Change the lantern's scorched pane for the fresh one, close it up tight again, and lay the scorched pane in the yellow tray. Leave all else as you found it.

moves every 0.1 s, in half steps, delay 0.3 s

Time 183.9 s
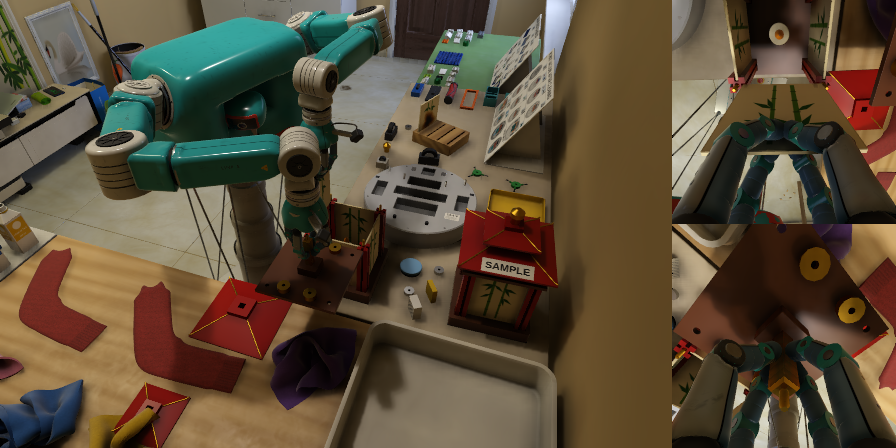C542 R483650400500600500406500535007t500488622i511500623m500509623r490500623e411600401 L488642453497600497540499408003t500507623i507500623m500491622r491500623e518588521

Rt498524482i466509470m495466470r533507472 L500506502t499482488i477503484m498521486r526503481
Rt498524482i466509470m495466470r533507472 L500506502t499482488i477503484m498521486r526503481
Rt498524482i466509470m495466470r533507472 L498506502t499482488i477503484m498521486r526503481
Rt498524482i466509470m495466470r533507472 L496508502t499482488i477503484m498521486r526503481
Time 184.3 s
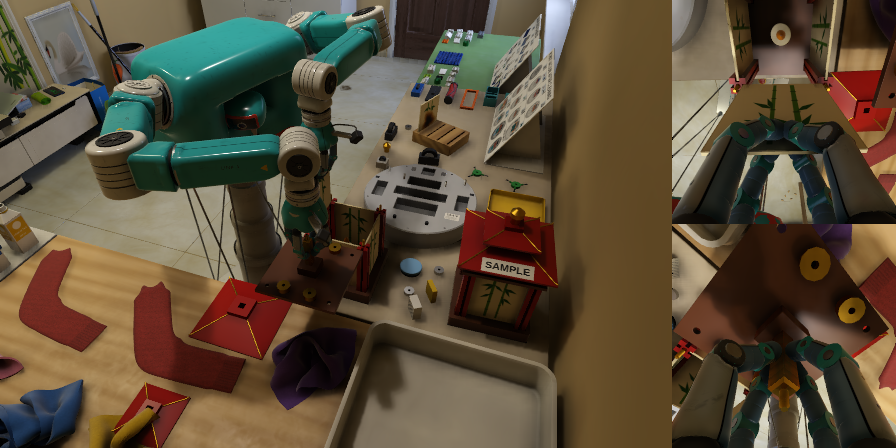C542 R483650400500600500407500535007t500488622i511500623m500509623r490500623e411600401 L488643453498600498540499408003t500507623i507500623m500491622r491500623e518589521

Rt498524482i466509470m495466470r533507472 L498506502t499482488i477504484m498521486r526503481
Rt498524482i466509470m495466470r533507472 Lt499482488i477504484m498521486r526503481
Rt498524482i466509470m495466470r533507472 L500496502500500500500t499482488i477504484m498521486r526503481
Rt498524482i466509470m495466470r533507472 Lt499482488i477504484m498521486r526503481
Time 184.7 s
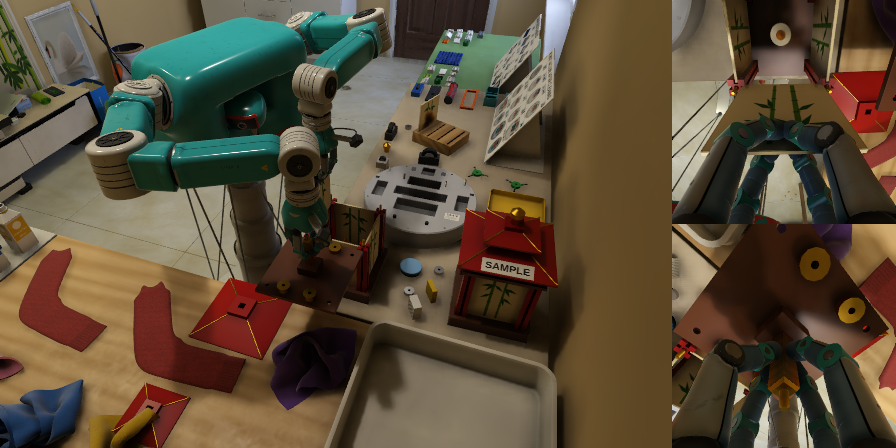C542 R483650400500600500407500535007t500488622i511500623m500509623r490500623e411600401 L488646453498600499540499408003t500507623i507500623m500491622r491500623e518590520

Rt498524482i466509470m495466470r533507472 Lt499482488i477504484m498521486r526504481
Rt498524482i466509470m495466470r533507472 L498502502t499482488i478504484m498521486r526504481
Rt498524482i466509470m495466470r533507472 L498512502t499482488i478504484m498521486r526504481
Rt498524482i466509470m495466470r533507472 L498530502t499482488i478504484m498521486r526504481
Rt498524482i466509470m495466470r533507472 L498548502t499482488i478504484m498521486r526504481
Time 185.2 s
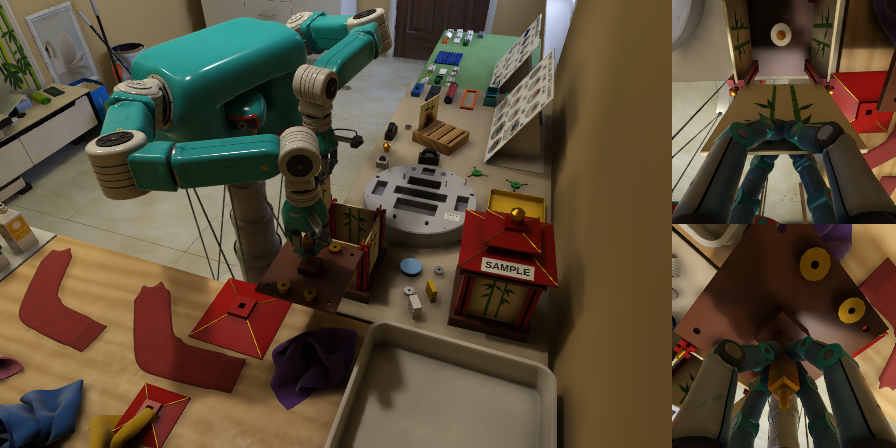C542 R483650400500600500406500535007t500488622i511500623m500509623r490500623e411600401 L488646453498600499540500408003t500507623i507500623m500491622r491500623e518590520

Rt498524482i466509470m495466470r533507472 L498560502t499482488i478504484m498521486r526504481
Rt498524482i466509470m495466470r533507472 L498564502t499482488i478504484m498521486r526504481
Rt498524482i466509470m495466470r533507472 L500566502t499482488i478504484m498521486r526504481
Rt498524482i466509470m495466470r533507472 L500566502t499482488i478504484m498521486r526504481
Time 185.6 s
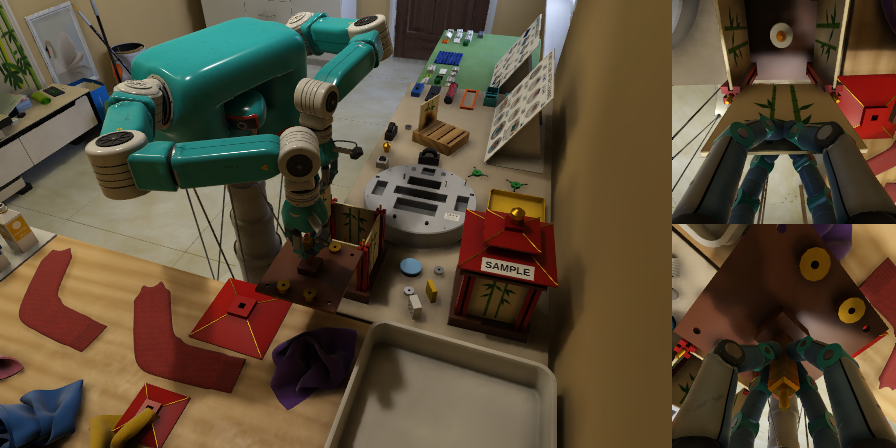C542 R483650400500600500406500535007t500488622i511500623m500509623r490500623e411600401 L488654453498600499540500408003t500507623i507500622m500491622r491500623e519593520

Rt498524482i466509470m495466470r533507472 L498562500t499482488i478504484m498521486r526504481
Rt498524482i466509470m495466470r533507472 L498552500t499482488i478504484m498521486r526504481
Rt498524482i466509470m495466470r533507472 L498540502t499482488i478504484m498521486r526504481
Rt498524482i466509470m495466470r533507472 L500524502t499482488i478504484m498521486r526504481
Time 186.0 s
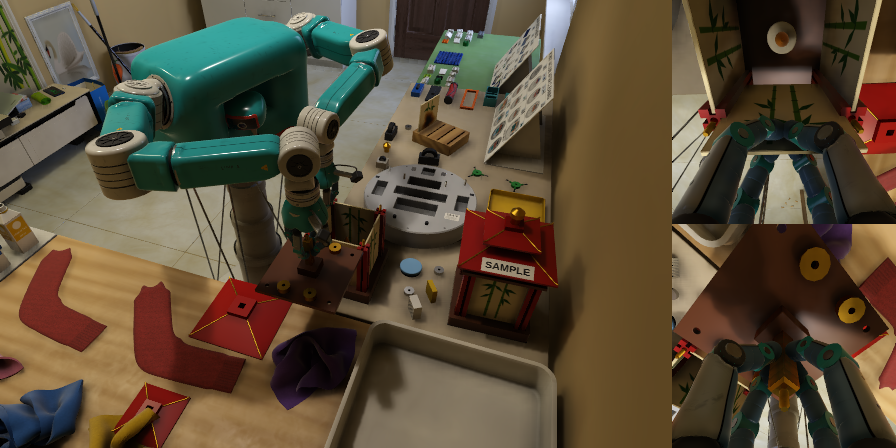C542 R483650400500600500406500535007t500488622i511500623m500509623r490500623e411600401 L488669453498600499540500408003t500507623i507500622m500491622r492500623e520602519

Rt498524482i466509470m495466470r533507472 L500514502t499482488i478504484m498521486r526504481
Rt498524482i466509470m495466470r533507472 L498510502t499482488i478504485m498521486r526504481
Rt498524482i466509470m495466470r533507472 L498506502t499482488i478504485m498521486r526504481
Rt498524482i466509470m495466470r533507472 Lt499482488i478504485m498521486r526504481
